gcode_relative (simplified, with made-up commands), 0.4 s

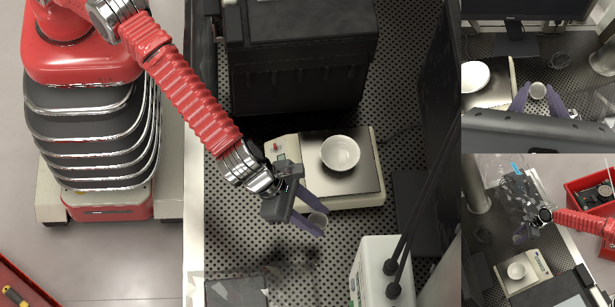R 652 621 121, 17 61 -78, 96 -27 0, 43. Camera 1271 473 1696, -45 -2 -89, 2 100 -4

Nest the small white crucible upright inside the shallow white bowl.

G91 G1 X-60.3 Y22.0 Z41.4 A0.0 B0.0 C0.0 S29.7
